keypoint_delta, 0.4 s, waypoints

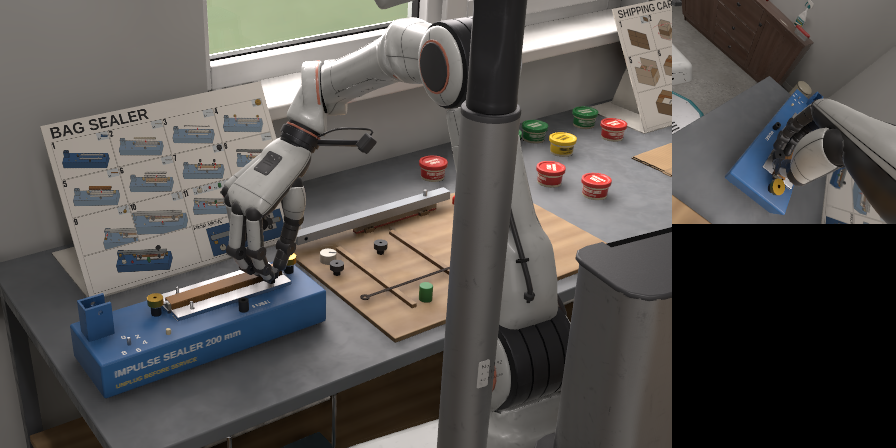R -96 783 1348, 1 100 -1, -75 0 -66, 13, tips 20 49 176, 34 83 178, 9 83 177, -14 58 87, -30 57 78. Base. Camera 887, 0 47 88, 100 -1 0

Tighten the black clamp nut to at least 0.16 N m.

R503500497492501478502500525t503514496i498491497m500495498r500501495l500501497 B500500500
